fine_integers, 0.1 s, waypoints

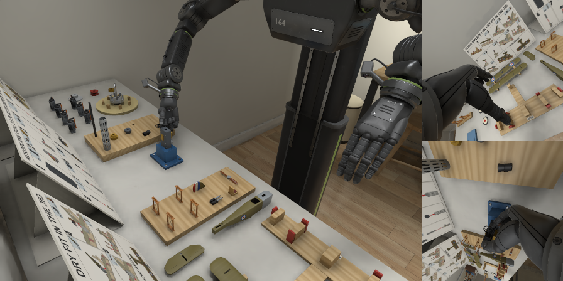R 435 -221 902, 66 75 -5, -4 -3 -100, 21, tips 13 17 104, 13 63 105, 5 37 62, -9 34 55, -18 34 49. L 395 327 1076, 0 0 -100, -100 0 0, 81, tips 13 10 103, 18 -89 104, 3 -90 105, -11 -90 102, -24 -88 86. Base. Camera 884 454 1384, -59 -60 -54, -73 68 4
43482,-22121,90176,-15410,5870,-5488,2050,1326,1677,10447,1273,6283,10534,544,3691,6209,-881,3445,5488,-1820,3384,4851,39471,32673,107643,22188,-22208,-14,8060,1262,1033,10330,1776,-8902,10426,333,-8951,10525,-1056,-9012,10209,-2364,-8788,8574,0,0,0

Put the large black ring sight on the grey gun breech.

43532,-22037,90207,-15279,5872,-5437,1937,1310,1618,10470,1269,6042,10583,544,3693,6220,-861,3345,5551,-1784,3387,4760,39425,32677,107646,22192,-22211,0,8060,1262,1033,10330,1776,-8902,10426,333,-8951,10525,-1056,-9012,10209,-2364,-8788,8574,9,39,1
